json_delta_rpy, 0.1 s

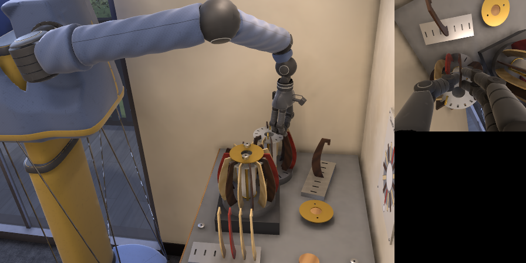R 816 94 236, -4 -2 -100, -53 -85 4, 0, tips 0 -10 176, 15 10 178, -15 10 177. Base. Camera 779 -1311 1071, -19 84 -51, 98 16 -10

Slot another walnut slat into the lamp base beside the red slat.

{"arm": {"position": {"x": 1.2, "y": -1.3, "z": -1.5}}}
